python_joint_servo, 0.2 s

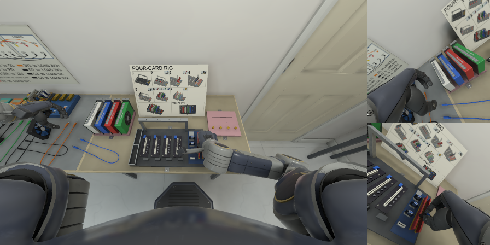R joints 49 39 -114 133 0 -104 75, 318 -80 104, 0 0 -100, 100 -2 0, 0, tips 15 39 124, 18 56 125, 6 45 63, -10 43 55, -22 42 51. L joints 103 71 -72 92 81 -73 -17, 391 531 208, 0 0 -100, -100 0 0, 37, tips 15 -21 124, 24 -73 125, 7 -73 125, -10 -40 66, -22 -39 60. Torso joints 619. Base. Head 0 57. Camera 102 1 647, 54 0 -84, 0 -100 0
right.servo_j([0.855, 0.685, -1.983, 2.329, -0.003, -1.818, 1.307])
right.gripper.move(0.000)
right.move_thumb(0.015, 0.039, 0.124)
right.move_index(0.018, 0.056, 0.125)
right.move_middle(0.006, 0.045, 0.063)
right.move_ring(-0.010, 0.043, 0.055)
right.move_little(-0.022, 0.042, 0.051)
left.servo_j([1.792, 1.242, -1.249, 1.607, 1.414, -1.267, -0.289])
left.gripper.move(0.037)
left.move_thumb(0.015, -0.021, 0.124)
left.move_index(0.024, -0.073, 0.125)
left.move_middle(0.007, -0.073, 0.125)
left.move_ring(-0.010, -0.040, 0.066)
left.move_little(-0.022, -0.039, 0.060)
torso.move(0.619)
base.move(0.000, 0.000, 0.000)
head.move(-0.001, 0.999)

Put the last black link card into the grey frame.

right.servo_j([0.721, 0.590, -2.025, 2.284, -0.117, -1.892, 1.381])
right.move_thumb(0.018, 0.053, 0.119)
right.move_index(0.019, 0.042, 0.120)
right.move_ring(-0.010, 0.043, 0.056)
left.servo_j([1.793, 1.242, -1.249, 1.609, 1.414, -1.267, -0.289])
left.move_little(-0.021, -0.039, 0.060)
head.move(-0.003, 0.998)
